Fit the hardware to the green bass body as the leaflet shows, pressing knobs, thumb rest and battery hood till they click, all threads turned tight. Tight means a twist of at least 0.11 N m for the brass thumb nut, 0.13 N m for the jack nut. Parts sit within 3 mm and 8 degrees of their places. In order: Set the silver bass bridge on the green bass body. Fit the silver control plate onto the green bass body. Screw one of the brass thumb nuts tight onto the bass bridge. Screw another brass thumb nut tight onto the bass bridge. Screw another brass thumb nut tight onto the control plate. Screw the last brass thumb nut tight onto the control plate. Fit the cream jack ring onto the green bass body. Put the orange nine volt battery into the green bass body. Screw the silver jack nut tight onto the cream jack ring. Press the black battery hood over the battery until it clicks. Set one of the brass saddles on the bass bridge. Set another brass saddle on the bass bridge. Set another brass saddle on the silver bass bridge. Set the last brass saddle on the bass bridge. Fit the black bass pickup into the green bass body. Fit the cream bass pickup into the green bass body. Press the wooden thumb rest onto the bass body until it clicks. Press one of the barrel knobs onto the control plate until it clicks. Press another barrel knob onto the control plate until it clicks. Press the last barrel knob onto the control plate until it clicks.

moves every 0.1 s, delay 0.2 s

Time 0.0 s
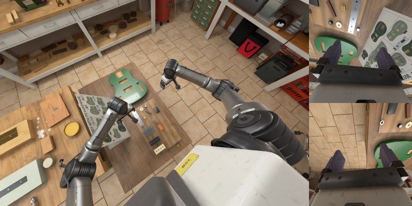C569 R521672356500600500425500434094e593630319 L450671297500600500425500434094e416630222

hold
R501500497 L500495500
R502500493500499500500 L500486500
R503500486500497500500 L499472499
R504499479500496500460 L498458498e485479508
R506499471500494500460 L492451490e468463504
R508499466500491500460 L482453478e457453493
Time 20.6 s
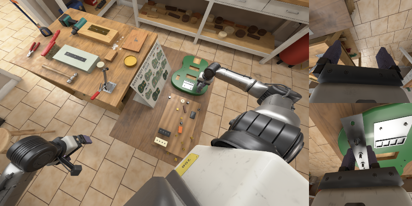C569 R590683362499600500408500539033e633608299 L412627247500600500425500434094e382592172

R504510502
hold
hold
hold
hold
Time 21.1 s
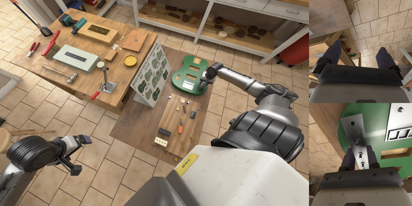C569 R596688366500600500408500539033e632609300 L411627247500600500425500434094e382592172

hold
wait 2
R500501501
R500503501
R499504501500501500500
R499504500
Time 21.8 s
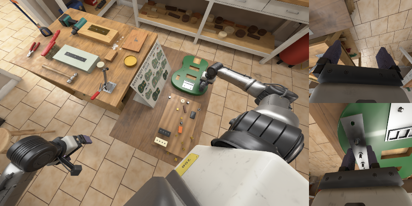C569 R596688366500600500408500539033e632610300 L412627247500600500425500434094e382592172

R500504500
R501504500
R500504500
R500504500
R500504500
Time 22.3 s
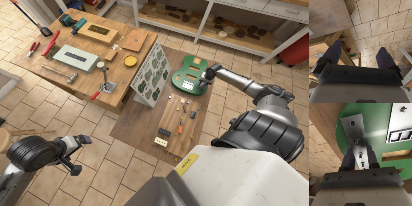C569 R596691366500600500408500540033e631611300 L411627247500600500425500434094e382592172

R500504500
R500503500
hold
hold
R500499500
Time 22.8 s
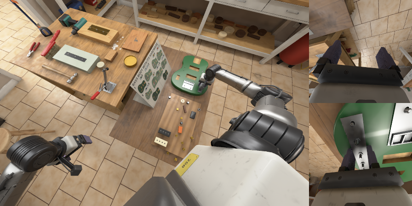C569 R596693366500600500408500540033e630613300 L412627247500600500425500434094e382592172

hold
hold
hold
R500500500500500500510
R500500500500500500508
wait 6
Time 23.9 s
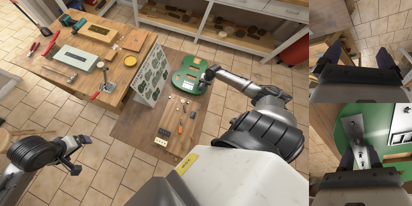C569 R596693366500600500408500540041e630613300 L411627247500600500425500434094e382592172

R500492500
R499484498
R491479487500498500500
R481479473500496500486
R473485460499494500500
R469493454499491500500
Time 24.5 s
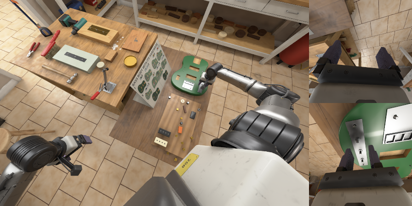C569 R593686362500600501408500538041e633609299 L412627247500600500425500434094e382592172

R467499452500489500500
R466501451500489500500
R467502452499488501500
R467502453499487501500
R468502453500487500500
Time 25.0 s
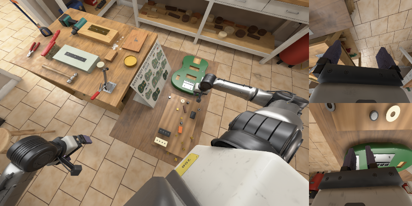C569 R576683337500600500402500521027e637608291 L412627247500600500425500434094e382592172

R467501452500488500500
R467502452500488500500
R467503453499489500500
R469506455499491501500
R472510460500493501500
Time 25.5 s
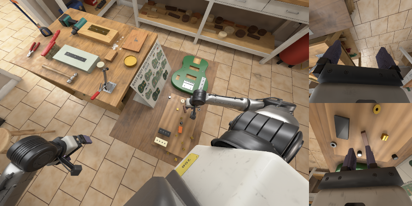C569 R559684311501600501400501498027e635616287 L412627247500600500425500434094e382592172

R482513473500495500500
R491513486499497500500
R497509496
hold
hold
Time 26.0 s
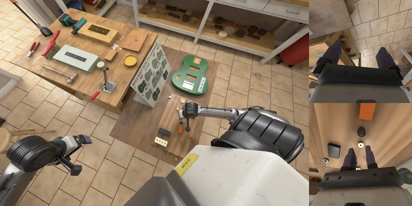C569 R548690296500600500401500488027e627628281 L411627247500600500425500434094e382592172

hold
hold
R500503500
R500508499
R500514499
R500518499501500500500
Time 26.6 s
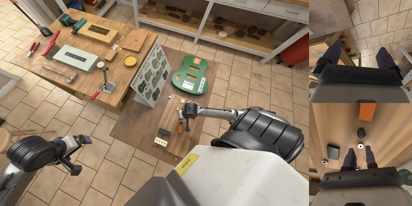C569 R548691296500600500401500488027e627629280 L412627247500600500425500434094e382592172

R499516499
R499511499
R500505500
hold
hold
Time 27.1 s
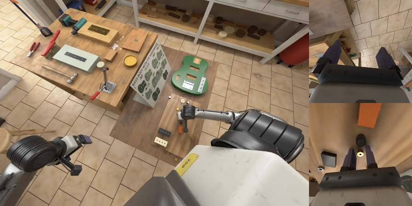C569 R548699295500600500401500488027e625631278 L411627247500600500425500434094e382592172

R500500500500500500473
hold
hold
hold
hold
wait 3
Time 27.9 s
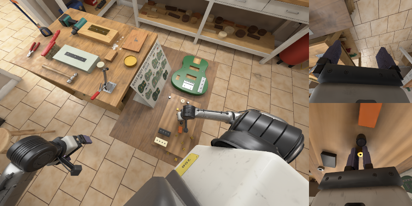C569 R548698296500600500401500487014e625631278 L411627247500600500425500434094e382592172

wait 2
R500490500
R501480503500499500500
R506472516500494500500e509481524
R512469531500488500500
R516475543500481500500
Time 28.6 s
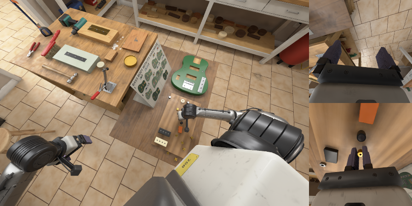C569 R548693297500600500401500486013e626630279 L411627247500600500425500434094e382592172

R517485548500475499500
R517492548500471499500
R517494547500469500500
R518495547500468500500
R518496547500467500500
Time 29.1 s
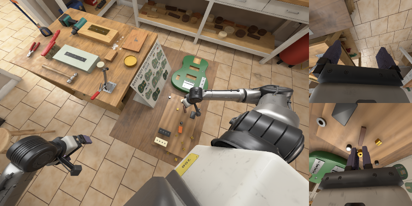C569 R557683320500600500416500446013e631610301 L411627247500600500425500434094e382592172

R518496547500468500500
R517497547500470500500
R518500547500472500500
R517503544500476500500
R512509531500484500500
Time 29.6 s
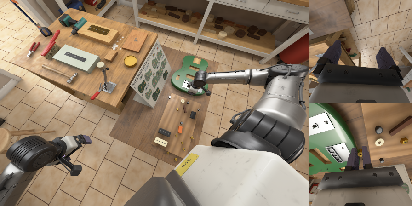C569 R567681346500600500460500408013e630592315 L412627247500600500425500434094e382592172

R506513517501491500500
R502510506501496499500
hold
R500499500500500500500
hold
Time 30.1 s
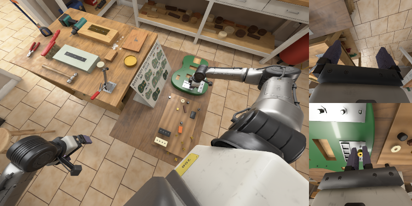C569 R571685358500600500480500402013e627596316 L411627247500600500425500434094e382592172

hold
hold
hold
hold
R500502500
R501504500
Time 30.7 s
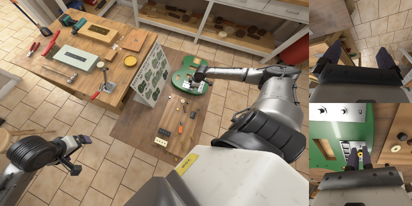C569 R571685358500600500480500402013e627596316 L411627247500600500425500434094e382592172

R501505500
R501505500
R500504500
R500504500
R500505500
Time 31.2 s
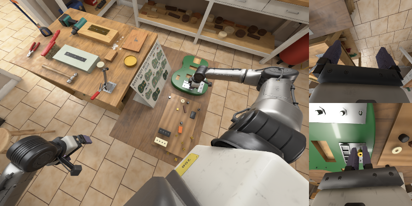C569 R571687358500600500480500402013e627598316 L411627247500600500425500434094e382592172

R500505500
R500504500
R500504500
R500503500
R500500500
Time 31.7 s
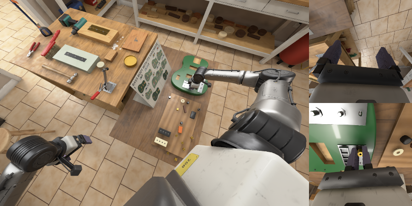C569 R571690358500600500480500402013e626600315 L411627247500600500425500434094e382592172

hold
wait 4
R500500500500523500500
R500500500500542500510
R500500500500531500504
R499500501500511500500
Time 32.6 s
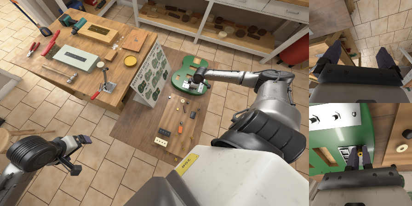C569 R571690358500600500459500409013e626601315 L411627247500600500425500434094e382592172

R493500507
R487500511
R487500506
R495500498500500500500
R514500486
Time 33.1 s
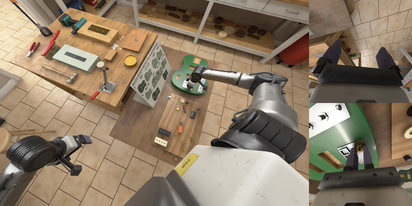C569 R568690360500600500443500418017e624605314 L411627247500600500425500434094e382592172

R528500478
R524501483
R509501498
R486500514
R472500521
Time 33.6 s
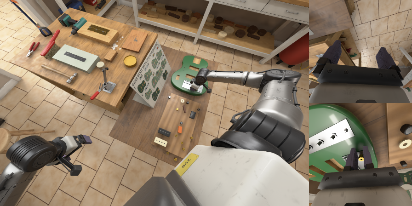C569 R575690355500600500443500418017e629598313 L412627247500600500425500434094e381592172

R476499515
R491499501
R514500486
R528501478
R524501484
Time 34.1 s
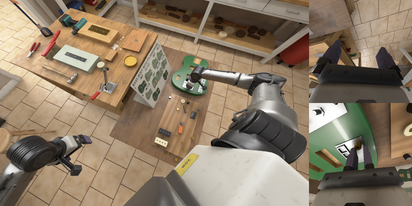C569 R568689360500600501443500418018e624606314 L411627247500600500425500434094e382592172

R509501498
R487501513
R472500521
R475499515
R490499501
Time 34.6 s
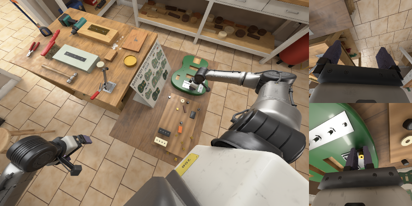C570 R572690358500600500443500418017e627601314 L412627247500600500425500434094e381592172

R514500486
R529501478
R524501483
R509501498
R487500514
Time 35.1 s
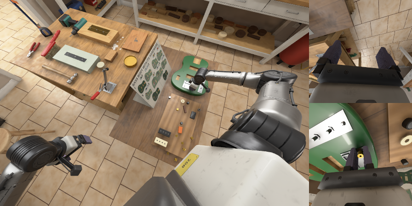C569 R574690355500600500443500418017e628600313 L412627247500600500425500434094e381592172

R472500521
R476499515
R490499502
R514500486
R528501478
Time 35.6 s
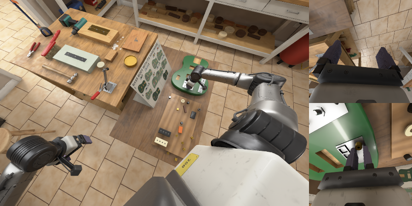C569 R567690360500600500443500418017e624606314 L411627247500600500425500434094e382592172

R524501484
R509501498
R487500514
R472500521
R475499515
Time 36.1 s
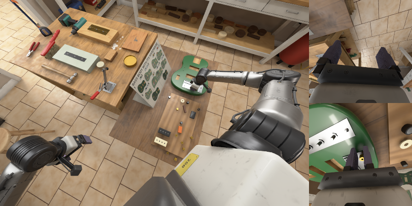C570 R575690356500600500443500418018e629598313 L412627247500600500425500434094e382592172

R490499502
R514500486
R529501478
R525501484
R509501498
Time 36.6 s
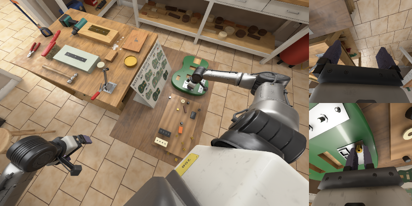C569 R571690357500600501443501418017e625604314 L411627247500600500425500434094e382592172

R486500514
R472500521
R476499515
R490499502
R513500486
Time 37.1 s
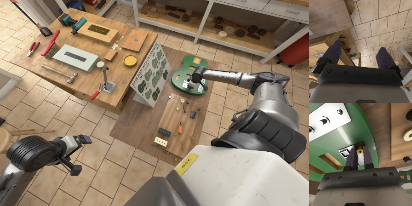C569 R568690360500600500443500418017e625604314 L411627247500600500425500434094e382592172

R528501478
R524501484
R509501498
R487500514
R472500521
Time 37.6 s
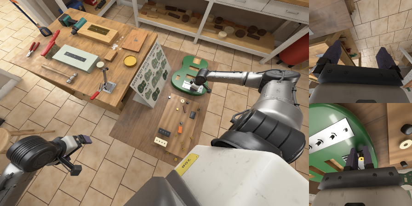C569 R575690355500600500443500418017e628598313 L412627247500600500425500434094e381592172

R476499516
R490499502
R514500486
R528501478
R524501484
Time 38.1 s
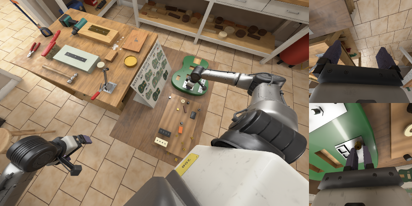C569 R568690359500600500443500418018e624606314 L411627247500600500425500434094e382592172

R509501498
R487500514
R472500522
R475499516
R490498502
